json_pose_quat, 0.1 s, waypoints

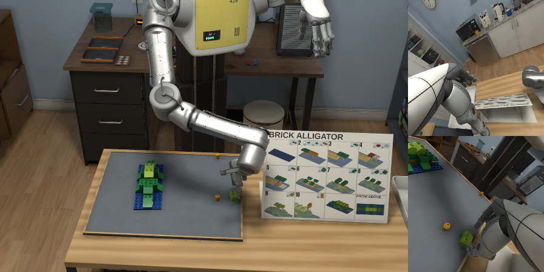R 595 -132 57, 0 0 -100, -98 21 0, 25, tips 14 22 134, 16 79 135, 7 47 80, -11 43 71. L 578 98 552, 0 0 -100, -100 0 0, 104, tips 9 10 133, 25 -112 135, 6 -113 135, -11 -113 131. Base. Camera 1781 -711 1222, -76 29 -58, 36 93 1
{"right": {"position": [0.595, -0.132, 0.057], "rotation": [0.000, -0.629, 0.777, -0.001], "gripper": 0.025, "thumb": [0.014, 0.022, 0.134], "index": [0.016, 0.079, 0.135], "middle": [0.007, 0.047, 0.080], "ring": [-0.011, 0.043, 0.071]}, "left": {"position": [0.578, 0.098, 0.552], "rotation": [0.001, 0.708, -0.707, -0.001], "gripper": 0.104, "thumb": [0.009, 0.010, 0.133], "index": [0.025, -0.112, 0.135], "middle": [0.006, -0.113, 0.135], "ring": [-0.011, -0.113, 0.131]}, "base": [0.000, 0.000, 0.000]}

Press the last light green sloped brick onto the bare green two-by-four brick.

{"right": {"position": [0.595, -0.133, 0.056], "rotation": [0.002, -0.630, 0.777, 0.000], "index": [0.017, 0.078, 0.135], "middle": [0.007, 0.047, 0.079], "ring": [-0.011, 0.044, 0.070]}}
